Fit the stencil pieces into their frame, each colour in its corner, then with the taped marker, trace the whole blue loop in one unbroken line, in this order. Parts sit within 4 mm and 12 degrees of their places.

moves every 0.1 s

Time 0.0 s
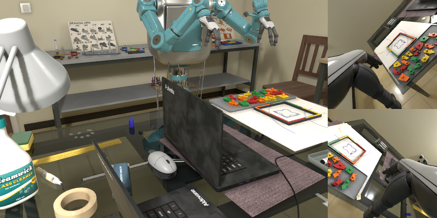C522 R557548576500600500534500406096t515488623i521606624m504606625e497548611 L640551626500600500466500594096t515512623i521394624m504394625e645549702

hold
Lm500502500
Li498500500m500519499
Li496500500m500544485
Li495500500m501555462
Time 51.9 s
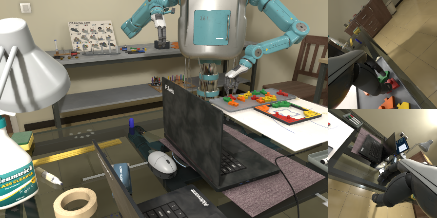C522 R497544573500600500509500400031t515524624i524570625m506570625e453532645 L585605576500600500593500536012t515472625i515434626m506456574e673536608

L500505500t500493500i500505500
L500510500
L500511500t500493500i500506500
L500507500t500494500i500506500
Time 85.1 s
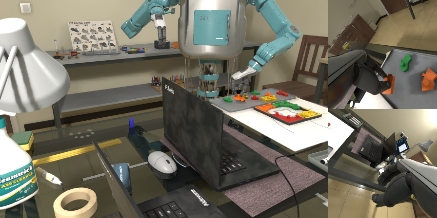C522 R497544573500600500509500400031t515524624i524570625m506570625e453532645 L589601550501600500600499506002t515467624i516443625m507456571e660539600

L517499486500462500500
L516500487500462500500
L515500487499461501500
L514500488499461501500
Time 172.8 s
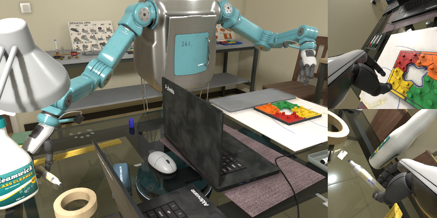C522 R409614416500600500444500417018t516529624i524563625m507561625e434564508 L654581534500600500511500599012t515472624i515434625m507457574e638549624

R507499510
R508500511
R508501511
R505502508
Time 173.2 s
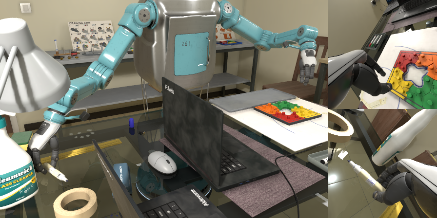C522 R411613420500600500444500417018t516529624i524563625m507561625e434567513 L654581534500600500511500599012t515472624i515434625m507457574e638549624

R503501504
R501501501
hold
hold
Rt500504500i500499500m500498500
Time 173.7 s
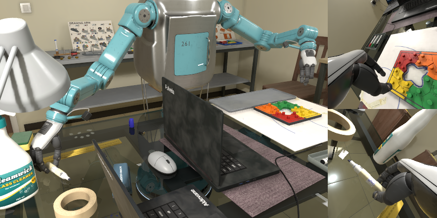C522 R412614421500600500444500417018t516529624i524563625m507561625e434568514 L654581534500600500511500599012t515472624i515434625m507457574e638549624

Rt499500500i500499500m500499500
Rt500499500i500501500m500501500
Rt500498500i500502500m500502500
Rt500498500i500503500m500503500
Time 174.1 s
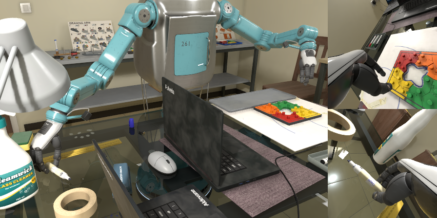C522 R412614421500600500444500417020t516528624i524564625m507562625e434568514 L654581534500600500511500599012t515472624i515434625m507457574e638549624

Rt500497500i500503500m500503500
Rt500495500i500503500m500504500
Rt500495500
Rt500495500m500503500
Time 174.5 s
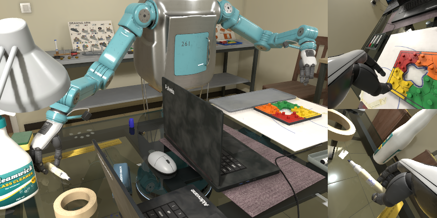C522 R412614421500600500444500417028t516524624i524568625m507566625e434568514 L654581534500600500511500599012t515472624i515434625m507457574e638549624

hold
R500500500
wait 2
Rt501500500m500499500
R502499499
R505499497500501500500t500501500
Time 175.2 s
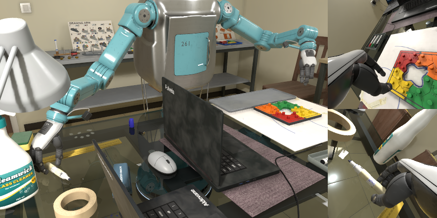C522 R413614421500600500444500417031t516522624i524568625m507567625e434568514 L654581534500600500511500599012t515472624i515434625m507457574e638549624

R509498493500502500500t500502500m500502500
R515499488500503500500t499502500i500501500m500503500
R518500486500503500500
R518501486500503500500i500501500
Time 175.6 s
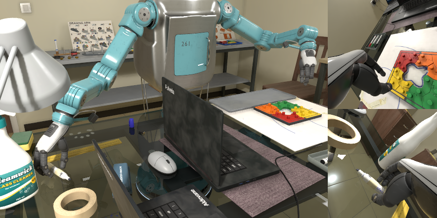C522 R418613417500600500441500419030t516523624i524569625m507569625e438568510 L654581534500600500511500599012t515472624i515434625m507457574e638549624

R515501488
R510501492500501500500
R505500496500501500500i500501500
hold
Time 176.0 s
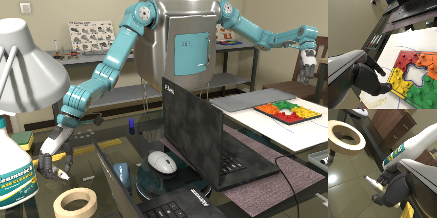C522 R423614413500600500439500420031t515524624i524569625m507570625e442567506 L654581534500600500511500599012t515472624i515434625m507457574e638549624

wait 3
Rt500502500i500498500m500498500
Rt500504500i500496500m500495500
hold
Rt500503500i500496500m500495500
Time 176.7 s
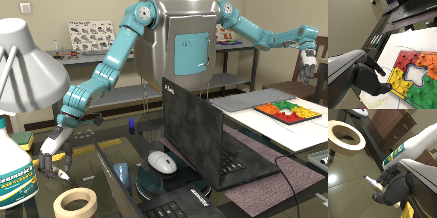C522 R423614413500600500439500421024t515527624i524566625m507565625e442567506 L654581534500600500511500599012t515472624i515434625m507457574e638549624

Rt500503500i500496500m500495500
Rt500503500i500496500m500495500
Rt500503500i499496500m500495500
Rt499498500i499496500m500501500
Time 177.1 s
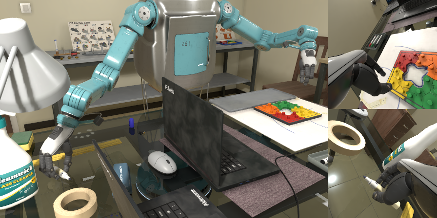C522 R423614413500600500439500421018t516528624i524562625m507561626e442567506 L654581534500600500511500599012t515472624i515434625m507457574e638549624

Rt500501500i499500500m500499499
Rt500506499i500499500m500497499
Rt501511498i500498499m499495498
Rt501511497i500496498m499494498
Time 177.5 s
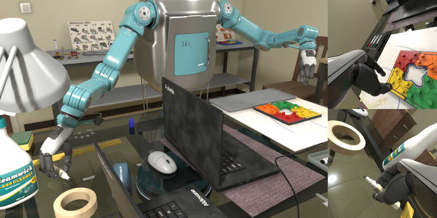C522 R423614413500600500439500421017t516529624i524562625m507561625e442567506 L654581534500600500511500599012t515472624i515434625m507457574e638549624

hold
Rt500510497i499495499m500494498
hold
hold
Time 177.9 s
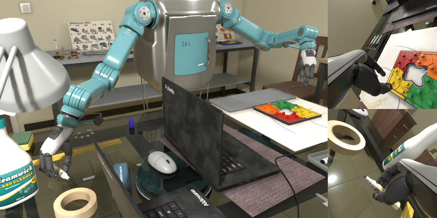C522 R423614413500600500439500421016t515529624i524561625m507561625e442567506 L654581534500600500511500599012t515472624i515434625m507457574e638549624

hold
Lt504498500i500496501m499500501
Lt528486497i500476500m499500514
Lt546467485i503449492m497471546
Lt545451468i508436477m497418544
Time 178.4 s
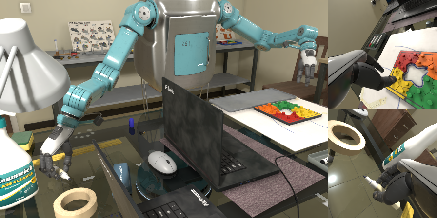C522 R423614413500600500439500421016t515529624i524561625m507560625e442567506 L654581534500600500511500599013t543459622i515408626m505455595e638549624

Lt520443457i508455477m499399513
Lt496454463i509476483m501425485
hold
Lt491491494i503500499
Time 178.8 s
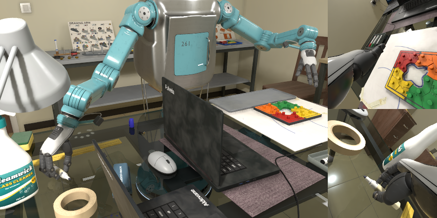C522 R423614413500600500439500421016t515529624i524561625m507560625e442567506 L654581534500600500511500599028t562400576i526360602m504354609e638549624

Li499517510m500508505
Lt502503502i498540511m500532513
Lt504505504i497548503m500552507
Lt505505504i498538493m500549496
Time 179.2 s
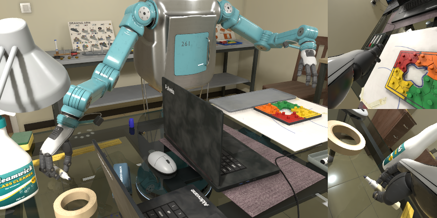C522 R423614413500600500439500421016t515529624i524561625m507560625e442567506 L654581534500600500511500599000t561400577i524400613m504386620e638549624

Lt504504502i499518493m500528493
Lt502502501i500507496m500510496
Lm500504498
hold
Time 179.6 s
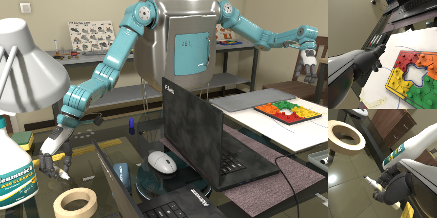C522 R423614413500600500439500421016t515529624i524561625m507560625e442567506 L654581534500600500511500599000t564404579i523419606m504414612e638549624

R501498502 Li500507495m500508494
R504493505 Lt499500500i500507495m500508494
R507487507 Lt498499500i500507495m500508495
R509483508499499500500 Lt497499500i500507496m500508496
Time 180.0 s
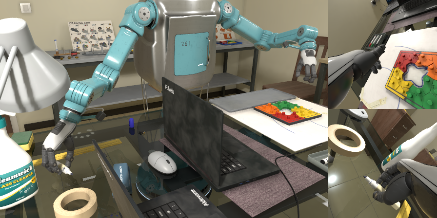C522 R425610415500600500439500420016t515529624i524561625m507560625e441568508 L654581534500600500511500599000t563403579i523427600m504424605e638549624

R514478507498497499500 Lt496498500i500508495m500508495
R521470503497493498500 Lm500507495
R528462498495489498500 Lt503502500i500500501m500501501
R535456495493486498500e496497499
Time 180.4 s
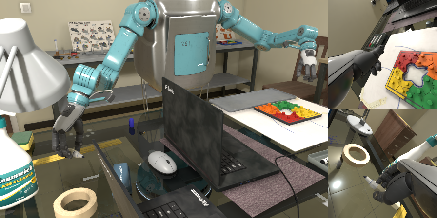C522 R435596416502600494449496414016t515529624i524561625m507560625e440569510 L654581534500600500511500599000t562403579i523433597m504431602e638549624

R540453494491484497500e496495497
R541453493491483497500
R542453493490482498500
R543454494490481498500
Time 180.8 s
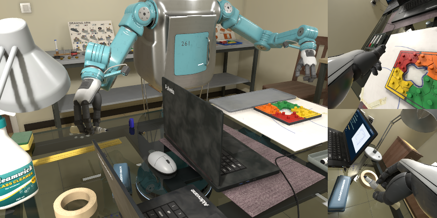C522 R453576413508598481472484405016t515529624i524561625m507560625e439567508 L654581534500600500511500599000t564405579i523432598m504430604e638549624

R544455497489481498500
R544455498489482498500
R545456500488482499500
R545456502488481500500
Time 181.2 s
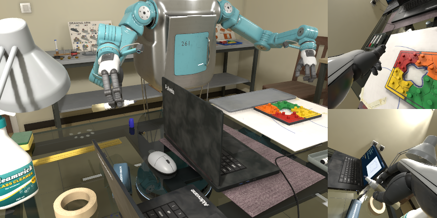C522 R472557412516593468497468405016t515529624i524561625m507560625e441565504 L654581534500600500511500599000t564405579i523432598m504430604e638549624

R546457505487481500500
R546459507487481500500
R546460510486481500500
R547461512486480501500
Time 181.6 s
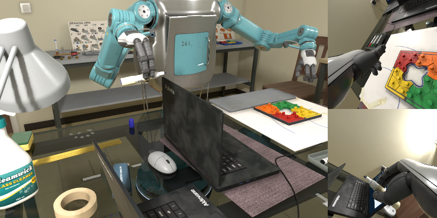C522 R492539415526586456523451416016t515529624i524561625m507560625e443562498 L654581534500600500511500599000t564405579i523432598m504430604e638549624

R548463515485480502500
R548465518484480502500
R548467521483480502500
R548469524482480503500
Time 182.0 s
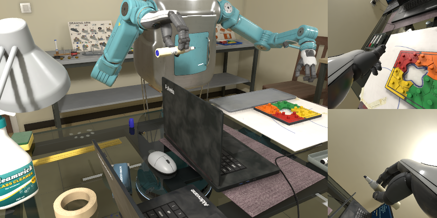C522 R512524423537576446547435440016t515529624i524561625m507560625e446558493 L654581534500600500511500599000t564405579i523432598m504430604e638549624

R549472528481480503500 L497499498500500502500
R549476531480480503500 L491497496499499504500
R548481534479480504500 L481493491499497509500
R547485537478480505500e511499494 L468488485498496515500
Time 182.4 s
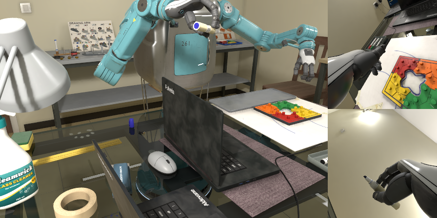C522 R531515435548563439562426472016t515529624i524561625m507560625e450556490 L650580532493600499509502600000t564405579i523432598m504430604e638549622

R547490539477480506500e512500495 L458483479497495521500
R547496542476480506500 L453479476497494524500
R545503544475481506500 L451475473496493526500
R543510545474482506500 L451474472496493527500
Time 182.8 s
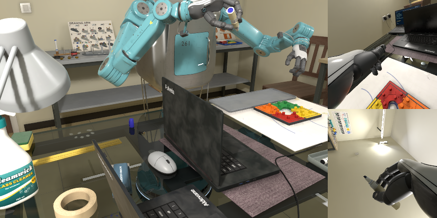C522 R553513454562543435570432522016t515529624i524561625m507560625e454556488 L627569520457590491498509600000t564405579i523431598m504430604e635554615

R541516545473483506500 L453472471496493528500
R539522544473484506500 L455470470496493529500
R537528543473485506500 L458468469496493530500
R535533542473486506500 L460467467495492531500
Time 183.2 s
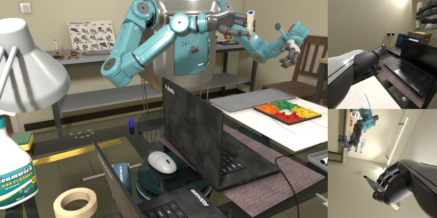C522 R570522473574523436566455560016t515529624i524561625m507560625e457557488 L607555507426564481483510598000t564405579i523431598m504430604e630561604

R533538540473487506500 L463466466495491532500
R532542538473488506500 L466465465495491534500
R528543534475490505500 L472467466495491534500
R524541529478492504500 L480471469496492531500
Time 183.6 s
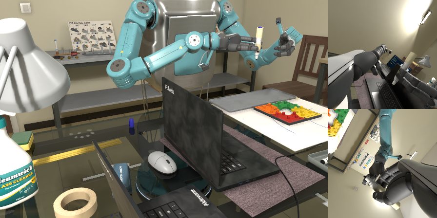C522 R582538489582506443557486581016t515529624i524561625m507560625e461559488 L593540492408521467467505594000t565405579i523431598m504430604e619568593

R519533522483494503500 L487479477497494524500
R512523514489496503500 L492487485498496516500
R506513508494497502500 L496493492498497509500
R502505503 L499497496499498504500
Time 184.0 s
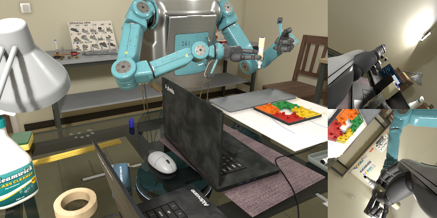C522 R587546495585500447553500585016t515529624i524561625m507560625e465560488 L590533486408500462462500592000t565405579i523431598m504430604e611572588

hold
hold
hold
L493499501501500498500
L485499502502500496500
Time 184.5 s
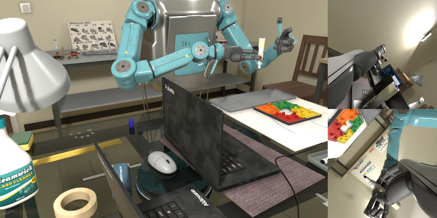C522 R587546494585500447553500585016t515529624i524561625m507560625e465559488 L590533486408501461461500592000t565405579i523431598m504430604e611572588

R500500500 L480499505
L478500508
L477501510
Rt499510498i500496499m499494498 L479501509
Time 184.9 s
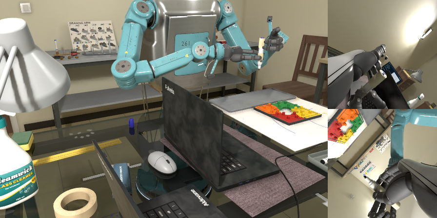C522 R587546494585500447553500585016t515529624i524561625m507560625e465559488 L582533488408504461461499592000t565405579i523431598m504430604e609574589

L483500507
L487500505
L492500503
L496500501
